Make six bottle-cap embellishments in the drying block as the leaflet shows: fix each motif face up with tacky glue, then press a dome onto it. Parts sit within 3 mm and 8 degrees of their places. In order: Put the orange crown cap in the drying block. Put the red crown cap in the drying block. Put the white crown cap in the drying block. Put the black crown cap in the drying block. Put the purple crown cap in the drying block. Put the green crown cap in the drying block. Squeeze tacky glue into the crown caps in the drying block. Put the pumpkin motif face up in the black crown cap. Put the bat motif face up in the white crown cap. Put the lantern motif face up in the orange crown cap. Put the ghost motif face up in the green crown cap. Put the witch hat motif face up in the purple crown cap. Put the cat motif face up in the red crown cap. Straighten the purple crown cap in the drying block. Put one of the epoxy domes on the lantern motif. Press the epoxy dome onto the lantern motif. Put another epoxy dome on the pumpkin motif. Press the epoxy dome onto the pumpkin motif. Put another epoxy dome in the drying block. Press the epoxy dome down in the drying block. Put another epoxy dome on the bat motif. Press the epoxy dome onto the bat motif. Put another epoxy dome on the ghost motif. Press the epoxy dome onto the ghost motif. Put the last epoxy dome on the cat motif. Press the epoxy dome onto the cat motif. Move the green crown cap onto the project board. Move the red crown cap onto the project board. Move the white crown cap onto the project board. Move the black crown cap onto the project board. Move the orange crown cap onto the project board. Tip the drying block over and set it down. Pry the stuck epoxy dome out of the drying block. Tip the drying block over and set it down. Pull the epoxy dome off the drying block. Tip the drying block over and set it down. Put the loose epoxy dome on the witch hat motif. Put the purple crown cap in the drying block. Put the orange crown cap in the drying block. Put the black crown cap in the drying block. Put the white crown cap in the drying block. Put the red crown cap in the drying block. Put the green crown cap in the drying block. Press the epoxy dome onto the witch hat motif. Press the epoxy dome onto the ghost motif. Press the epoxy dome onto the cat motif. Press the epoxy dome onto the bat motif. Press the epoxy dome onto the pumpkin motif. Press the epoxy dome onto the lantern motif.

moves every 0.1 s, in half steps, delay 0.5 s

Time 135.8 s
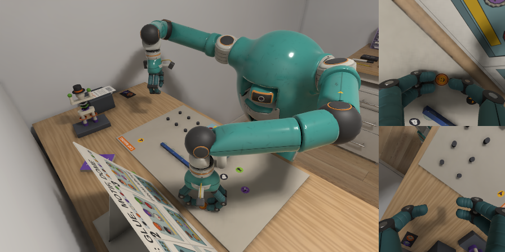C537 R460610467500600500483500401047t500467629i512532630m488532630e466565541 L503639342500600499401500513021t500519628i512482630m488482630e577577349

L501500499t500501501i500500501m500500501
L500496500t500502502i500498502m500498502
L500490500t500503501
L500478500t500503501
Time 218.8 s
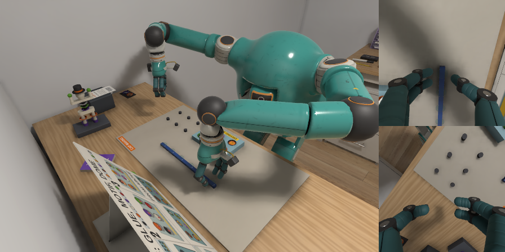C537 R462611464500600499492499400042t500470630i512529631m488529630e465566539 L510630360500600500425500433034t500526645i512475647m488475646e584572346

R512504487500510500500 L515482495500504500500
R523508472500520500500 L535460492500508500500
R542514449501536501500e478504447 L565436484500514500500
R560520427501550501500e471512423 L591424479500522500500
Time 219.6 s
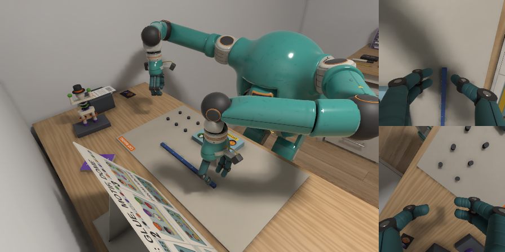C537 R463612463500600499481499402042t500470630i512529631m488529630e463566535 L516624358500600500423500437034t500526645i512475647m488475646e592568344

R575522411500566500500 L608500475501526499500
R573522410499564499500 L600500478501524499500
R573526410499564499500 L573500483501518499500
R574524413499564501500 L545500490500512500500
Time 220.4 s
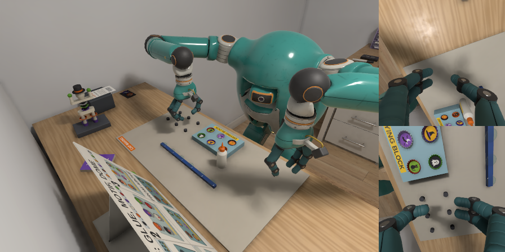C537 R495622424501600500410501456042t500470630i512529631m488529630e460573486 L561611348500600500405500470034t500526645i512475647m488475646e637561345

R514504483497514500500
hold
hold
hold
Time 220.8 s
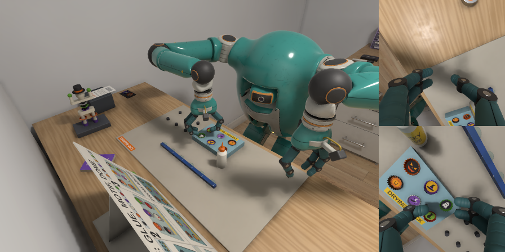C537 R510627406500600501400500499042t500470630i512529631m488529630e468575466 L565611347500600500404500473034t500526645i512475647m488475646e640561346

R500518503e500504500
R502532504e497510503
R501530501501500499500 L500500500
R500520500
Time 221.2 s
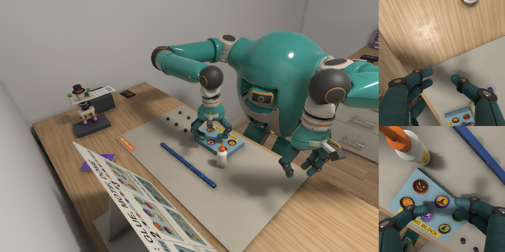C537 R512628403500600500400500508042t500470630i512529631m488529630e470575464 L565611347500600500404500473034t500526645i512475647m488475646e640561346

R500508500
hold
Rm500500501
hold
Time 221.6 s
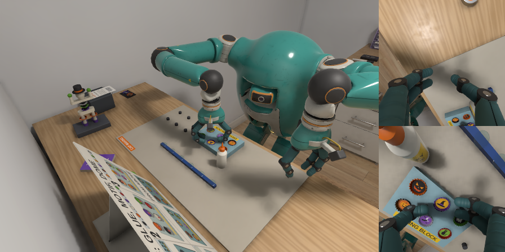C537 R513633403500600500400500508042t500470630i512529631m488529630e469577464 L565611347500600500404500473034t500526645i512475647m488475646e640561346

Rt500505500i500495500m500496501
Rt500512500i500488500m500489501
Rt500512500i500491500m500488501
Rt500509500i500501499m500488500
Rt500503500m500498500
R504504501t500495499i500495497
Rt500496498i500492498m500498498
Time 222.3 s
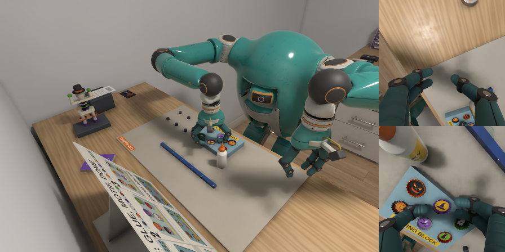C537 R512634403500600500400500508041t500470630i512528631m488529630e469577464 L565611347500600500404500473034t500526645i512475647m488475646e640561346

Ri500493499m500499499
Rt500500499i500492498m500498499
Rm500498500
Ri500493499
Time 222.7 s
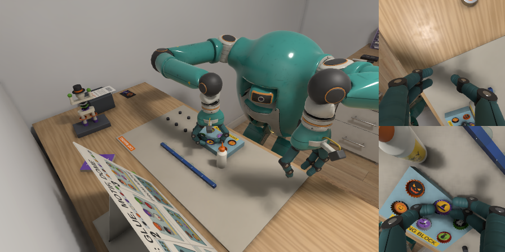C537 R512634403500600500400500508025t500481630i512527631m488520631e469577464 L565611347500600500404500473034t500526645i512475647m488475646e640561346

hold
hold
hold
R500500500500500500500
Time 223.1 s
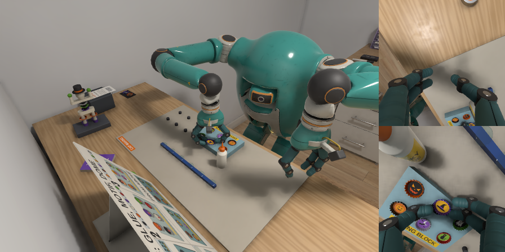C537 R512634403500600500400500508028t500477628i512525631m488518629e469577464 L565611347500600500404500473034t500526645i512475647m488475646e640561346

hold
R503500500
Rt500502500i500494498m500499500
hold
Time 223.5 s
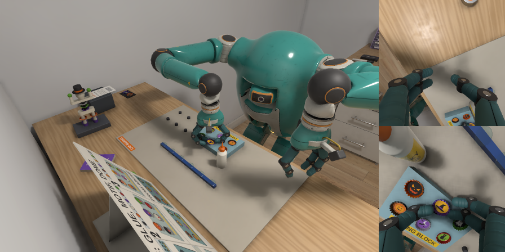C537 R512634403500600500400500508026t500477628i512525631m488517629e469577464 L565611347500600500404500473034t500526645i512475647m488475646e640561346

Rt500501500 L496502502
R507500501t500498501i500498499m500504501 L482506505500496500500
R510500501t500493502i500503499m500510501 L461514510500490500500
R510500501501498499500t500492501i500505499m500512501 L431526515500482500500
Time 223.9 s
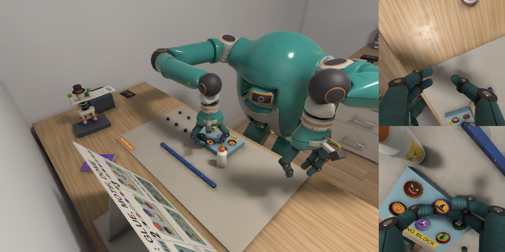C537 R511634403500600500400500509025t500477628i512523631m488517629e469577464 L565611347500600500404500473034t500526645i512475647m488475646e640561346

R504496501t500493501i500504499m500510500 L406534519500476500500
R501484501t500494501i500502499m500508500 L393536523500474500500
R496464504500498500500t500497500 L390536526499474501500
R486444515500492500500t500499500m500501500 L389538525499474501500e385518502
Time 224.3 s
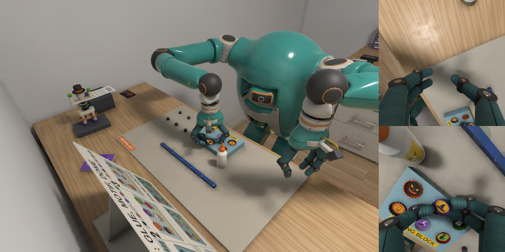C537 R512634403500600500400500509026t500478629i512524631m488518630e469577464 L562612347500600500404500471034t500526645i512475647m488475646e635562344

R473434532500482500500 L390538523499474501500e391518511
R451428555500468500500t500501500 L392538525499474501500e392520519
R435434576500458500500 L405534523500476500500
R428446586499452499500i500499500 L431522515499484501500
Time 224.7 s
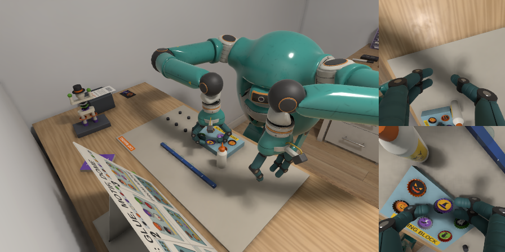C537 R513631403500600500400500507043t500469630i512529630m488529630e469575464 L541619352500600501411500454034t500526645i512475647m488475646e612567340

R426464587500450500500 L459514508499490501500
R426484587501448501500 L483508503
R426496587503448500500
R425500589501450499500 L500500500
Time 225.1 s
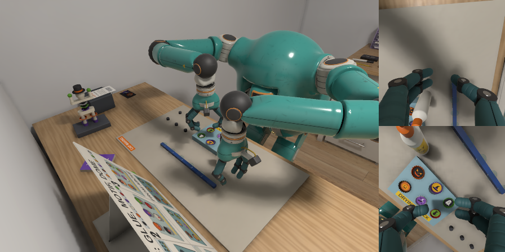C537 R505617412500600500401500489043t500469630i512530630m488530630e464568478 L518628357501600500422501438034t500526645i512475647m488475646e589572344

R425500589501450499500e502498617
R425502589500448500500e512492616
R426500587500450500500e520492607
R429500584501452501500e526492598
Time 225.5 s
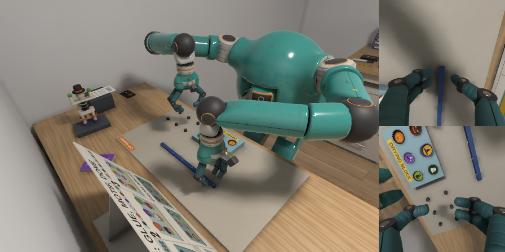C537 R489610432500600499412500453042t500470630i512529630m488530630e458569502 L510630359500600500426500433034t500526645i512475647m488475646e584573346

R437500576501456501500e528488575
R455500554500466500500
R473500532500480500500
R486500515
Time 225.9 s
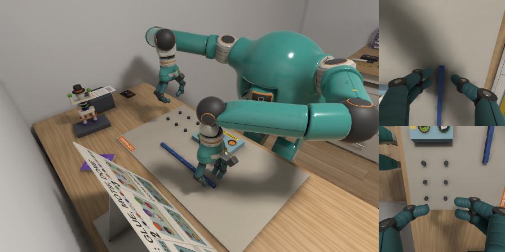C537 R472610452500600499436500423042t500470630i512529630m488530630e460567527 L510630359500600500426500433034t500526645i512475647m488475646e584573346

R497500503503498500500
R500500500
R500500500500500500500
hold
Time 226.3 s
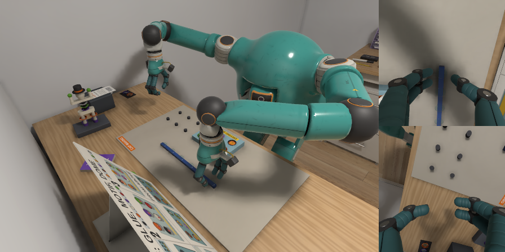C537 R460610466500600499460499408042t500470630i512529630m488530630e466565540 L510630359500600500426500433034t500526645i512475647m488475646e584573346

hold
R511504485 L517482497500504500500
R523508470500498500500 L538460492500508500500
R544514448500494500500 L565436484501516501500
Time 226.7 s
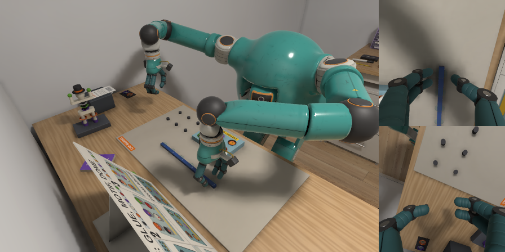C537 R459610467500600500462500408042t500470630i512529630m488530630e466565540 L510630359500600500426500433034t500526645i512475647m488475646e584573346

R560520427500494500500 L591422479500522500500
R571524416500494500500 L605432475500524500500
R574524413500494500500e477520396 L610452477501526499500
R572524411500494500500e485518390 L611476475501528499500
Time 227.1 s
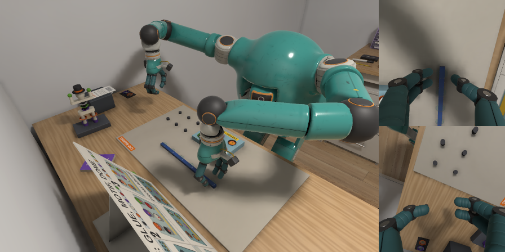C537 R461611465500600500462500407042t500470630i512529630m488530630e464566537 L512627359500600500424500435034t500526645i512475647m488475646e588571345

R573524410499492501500e493518387 L611492475501528499500
R573526410499492499500 L607500477501526499500
R573524410499494499500 L600500478501524499500
R574524413500494500500 L573500483501518499500
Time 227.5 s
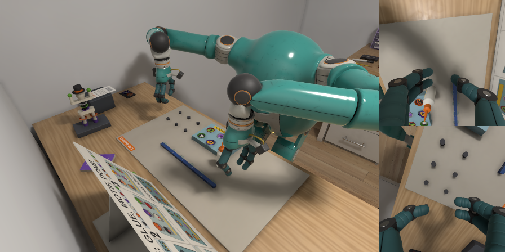C537 R474616449500600500466501406042t500470630i512529630m488530630e458572517 L533613354499600500415499448034t500526645i512475647m488475646e609564341

R572524411499492501500 L545500490500510500500
R569524414497492500500 L521500495
R565522421499494499500
R549516442499496499500e533504438 L500500500
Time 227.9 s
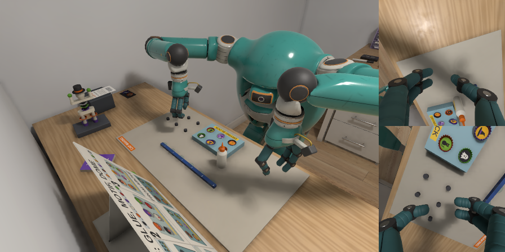C537 R490621429500600501471501404042t500470630i512529630m488530630e458576492 L556611349499600500406499466034t500526645i512475647m488475646e634563343

R530510462
R514504483497498500500
hold
hold
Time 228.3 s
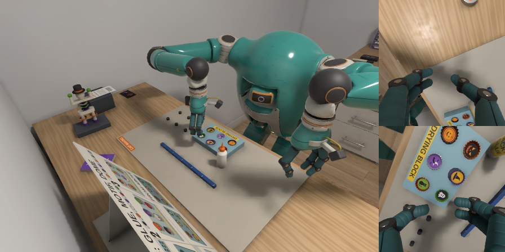C537 R506626410500600501477501403042t500470630i512529630m488530630e467580469 L565611347499600500404499473034t500526645i512475647m488475646e640562345

R499500501500500500500
R499504501
R499516501
R496528502
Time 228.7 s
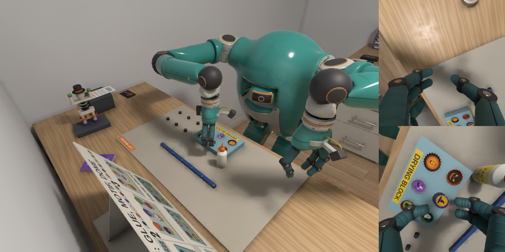C537 R512628402500600500478500402042t500470630i512529630m488530630e470580463 L565611347499600500404499473034t500526645i512475647m488475646e640562345

R497528503
R499518501
R500510500
hold
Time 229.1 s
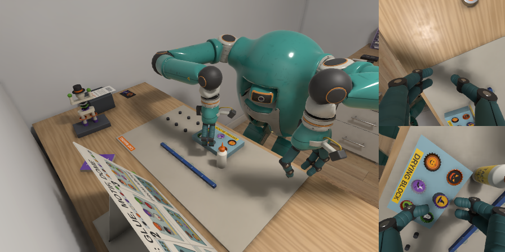C537 R512629403500600500478500402042t500470630i512529630m488530630e470581464 L565611347499600500404499473034t500526645i512475647m488475646e640562345

Ri500501501
hold
Rt500504500i500497501m500496500
Rt500512500i500489501m500488500
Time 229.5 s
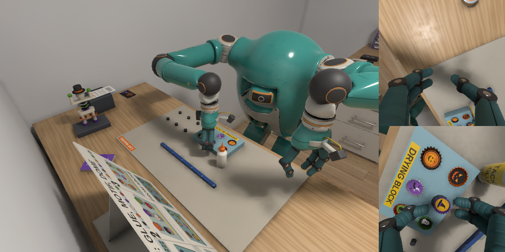C537 R511634403500600500478500402042t500470630i512528630m488530630e469583464 L565611347499600500404499473034t500526645i512475647m488475646e640562345

Rt500512500
Rt500510500i500488500m500488500
Rt500501500i500500501m500495500
Rt500494499i500499499m500501500
Rt500498499i500497499m500498499
R500502500t500500499i500496499m500497499
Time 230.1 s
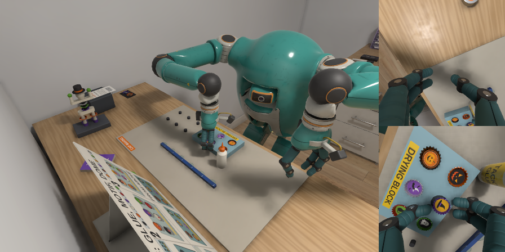C537 R511634403500600500478500402026t500478630i512521631m488521630e469583464 L565611347499600500404499473034t500526645i512475647m488475646e640562345

Rt500503499
Ri500497500
Rt500501500
Rm500499500
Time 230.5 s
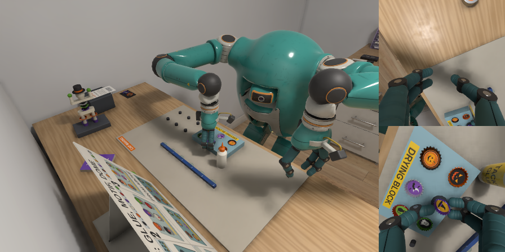C537 R511634403500600500478500402024t500477629i512519630m488517630e469583464 L565611347499600500404499473034t500526645i512475647m488475646e640562345

Rt500501500i500499500
Ri500498500m500499500
Rt500502500
hold
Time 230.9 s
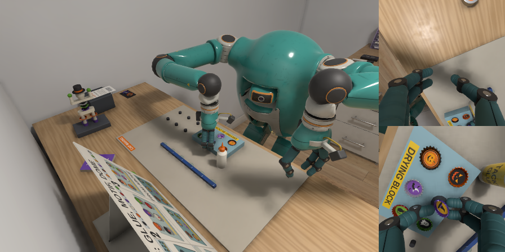C537 R511634403500600500478500402018t500480628i512515630m488514629e469583464 L565611347499600500404499473034t500526645i512475647m488475646e640562345

R500492500
R500484500500502500500t500501500
R504476501500506500500
R510474504500508500500
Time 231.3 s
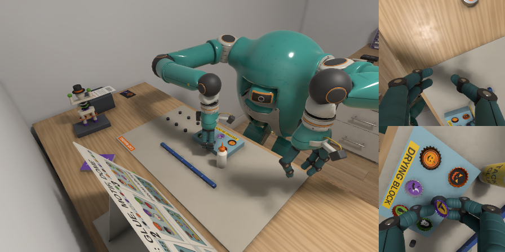C537 R511634403500600500478500402016t500480628i512513629m488513629e469583464 L565611347499600500404499473034t500526645i512475647m488475646e640562345

R510482504500510500500t500501501i500501501m500501501
R504494501500510500500t500502500i500500501m500500501
hold
Rt500502500i500499500m500499500
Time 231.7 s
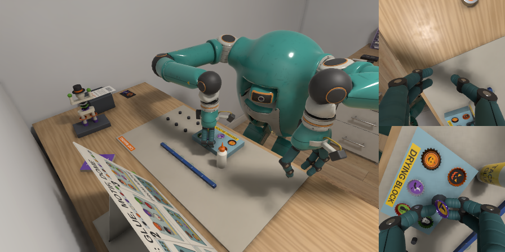C537 R512631403500600500476500403014t500482629i512513630m488513629e469582464 L565611347499600500404499473034t500526645i512475647m488475646e640562345

Rt500502500
hold
R499498501 L497502500
R489482512i500501500 L483506503500498500500
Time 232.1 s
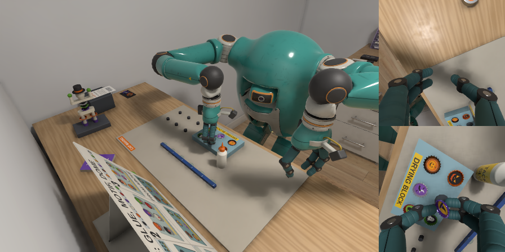C537 R513629404500600500471500404013t500483629i512513630m488513630e470580464 L565611347499600500404499473034t500526645i512475647m488475646e640562345

R474464528 L465512508500492500500
R455442551m500501500 L435522516499484499500
R437428573 L410532520499478499500e407512479
R428436583t500499500e462454602 L393536523500476500500
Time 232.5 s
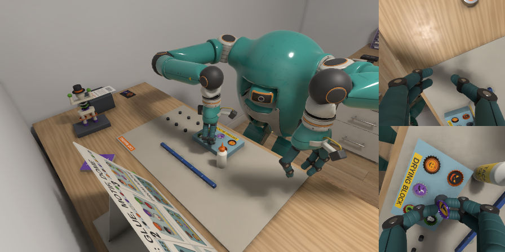C537 R513629404500600500471500404010t500485629i512512630m488513630e469580464 L565611347499600500404499473034t500526645i512475647m488475646e640562345

R425454589e470448614 L389538525500474500500
R428476589e477466618 L389540525500472500500
R426492587 L390538523499472501500
R425500589503500500500 L393538523499474501500
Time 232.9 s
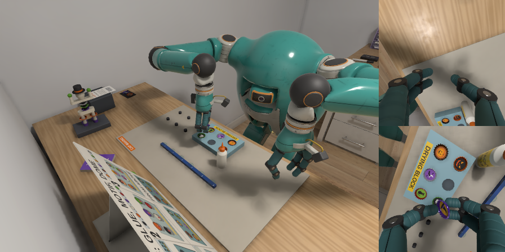C537 R504617414500600499471499404011t500485629i512513630m488513630e464575476 L552616350500600500407500462034t500526645i512475647m488475646e626564342

R425500589 L400534522499476501500
R425502589 L426526518499482501500
R426500587 L454514511500490503500
R429498584 L479506505500496503500
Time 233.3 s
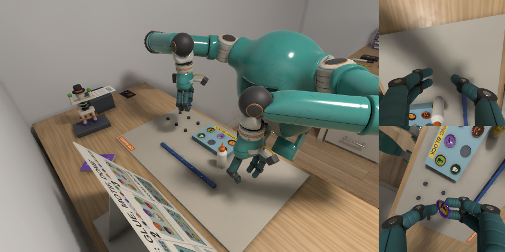C537 R490611431500600499471499404012t500484629i512513630m488514630e459568495 L530623354501600501416501446034t500526645i512475647m488475646e607568341

R436500577
R451500558
R467500538
R485500516
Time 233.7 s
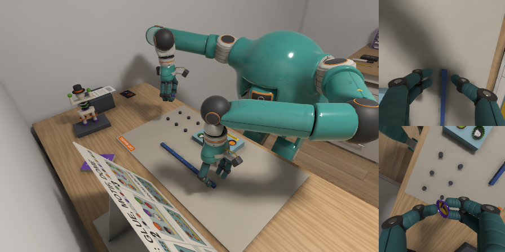C537 R471611453500600500471500404012t500484629i512513630m488514630e460567526 L511630359500600500425500433034t500526645i512475647m488475646e585573346

R496500504
R500500500
hold
L500502500
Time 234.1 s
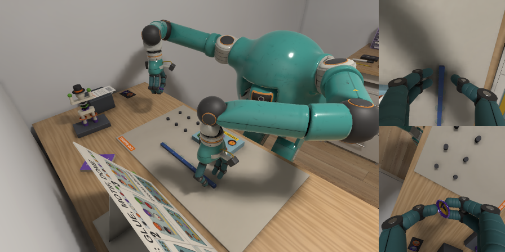C537 R460611467500600500471500404012t500484629i512513630m488514630e466565540 L510630359500600500426500433034t500526645i512475647m488475646e584573346

L499514499
L498526496499500499500
L500524497
L500514500
L500506500
hold
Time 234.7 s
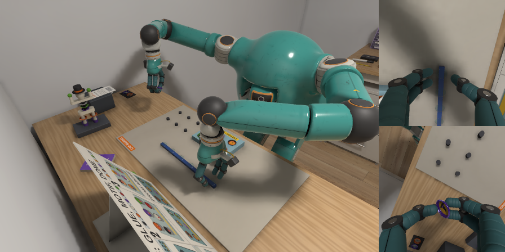C537 R460611467500600500471500404012t500484629i512513630m488514630e466565541 L510631359499600500426500433034t500526645i512475647m488475646e584574346

hold
Lt500492500i500508500m500508500
Lt500498500i500501500m500501500
Lt500495498i500504499m500503499
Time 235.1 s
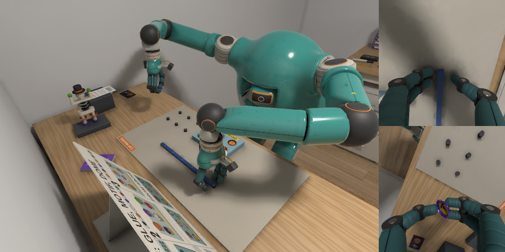C537 R460611467500600500471500404012t500484629i512513630m488514630e466565541 L510635359500600500426500433034t500526645i512475647m488475646e584575346

Lt500496499i500506499m500503500
Lm500504499
Lt500497500m500503500
Lt500498500
Lt500498500i500502500m500502500
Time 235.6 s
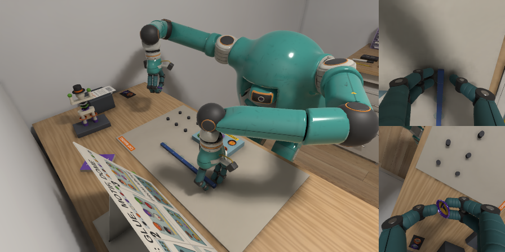C537 R460611467500600500471500404012t500484629i512513630m488514630e466565541 L510635359500600500426500433028t500522645i512477647m488478646e584575346

Lm500502500
L500500500m500503500
Lt500497499i500503499
hold
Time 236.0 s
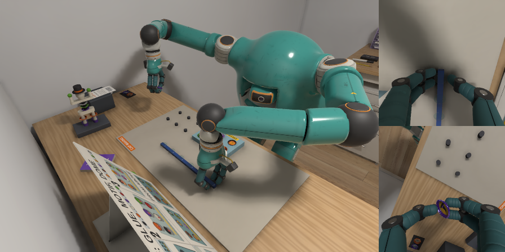C537 R460611467500600500471500404012t500484629i512513630m488514630e466565541 L510635359500600500426500433020t500518645i512481646m488481646e584575346

L499502499i500503499
Lm500502499
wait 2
L500480500m500502500
L497458503
L488448519
L477454539
L463472569
L459490596
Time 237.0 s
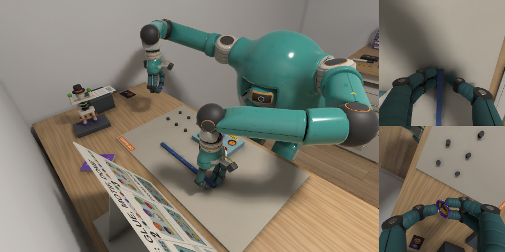C537 R460611467500600500471500404012t500484629i512513630m488514630e466565541 L510635359500600500426500433018t500517645i512482646m488482646e584575346

L485500604
L521500594
L565504577
L590506559503500500500
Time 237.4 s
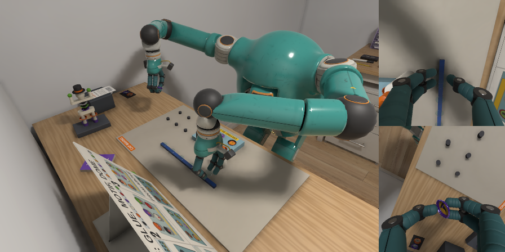C537 R460611467500600500471500404012t500484629i512513630m488514630e466565541 L506624365500600500426500433018t500517645i512482646m488482646e578571349

L583508540e543494477
L559508522
L530506509
L510502501
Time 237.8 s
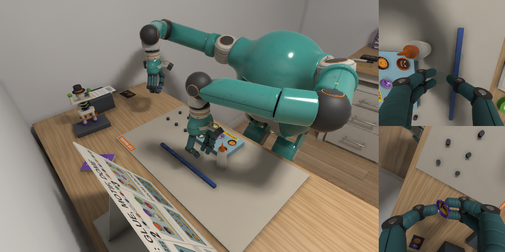C537 R459611467500600500471500404012t500484629i512513630m488514630e466565541 L506624386500600499426499433018t500517645i512482646m488482646e574570351

hold
hold
L499510499
L497518497
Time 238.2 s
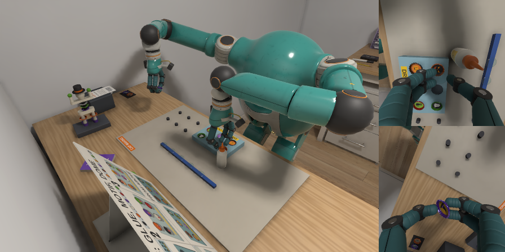C537 R460611467500600500471500404012t500484629i512513630m488514630e466565541 L521626394499600500426499433018t500517645i512482646m488482646e581569348

L497516497
L499510499
L500506500
hold
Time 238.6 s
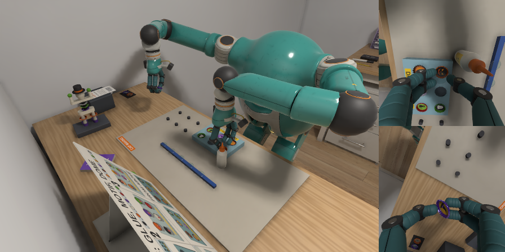C537 R460611467500600500471500404012t500484629i512513630m488514630e466565541 L522626394500600500426500433018t500517645i512482646m488482646e581570348

hold
hold
Lt500499500i500501500m500501500
Lt500501500i500501500m500501500
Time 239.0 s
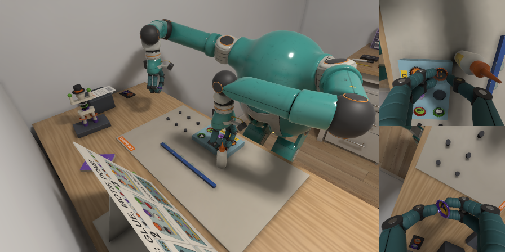C537 R460611467500600500471500404012t500484629i512513630m488514630e466565541 L521629393500600500426500433018t500517645i512482646m488482646e581571347

Lt500502500i500498500m500498500
Lt500503500i500497500m500497500
Lt500504500i500495500m500495500
Lt500505500i500495500m500495500
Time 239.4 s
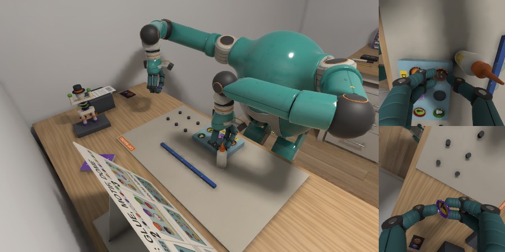C537 R460611467500600500471500404012t500484629i512513630m488514630e466565541 L522629393500600500426500433018t500517645i512482646m488482646e581571347

Lt500504500m500496500
Lt500503500m500497500
hold
hold
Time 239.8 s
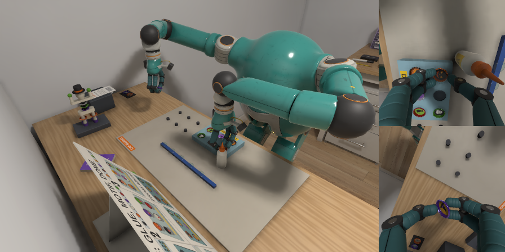C537 R460611467500600500471500404012t500484629i512513630m488514630e466565541 L521629393500600500426500433023t500520645i512480646m488480646e581571347

hold
hold
L500498500t500501500
L500494500
